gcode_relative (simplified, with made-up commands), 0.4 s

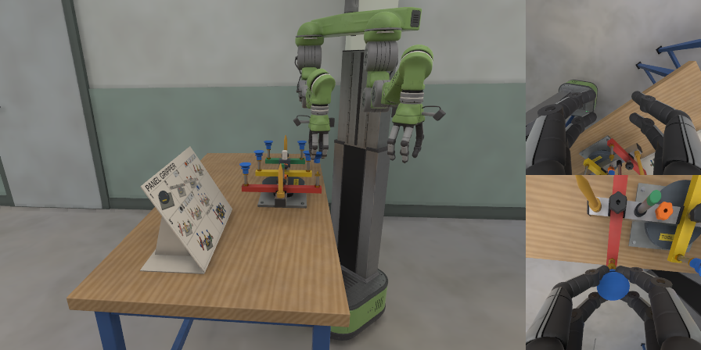R 438 222 240, 1 -1 -100, -58 -81 0, 7, tips 19 -12 145, 18 11 144, -18 10 145, -18 -8 143. L 398 528 301, 0 -1 -100, 99 13 0, 50, tips 18 33 147, 18 -33 147, -18 -33 146, -18 33 147. Base. Camera 1284 1024 572, -56 -76 -33, -80 60 -2

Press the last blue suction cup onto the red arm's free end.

T1 G91 G1 X-1.1 Y3.2 Z-19.1 A0.0 B0.0 C0.0 S0.0
T2 G91 G1 X0.0 Y0.0 Z0.0 A0.0 B0.0 C0.0 S50.3
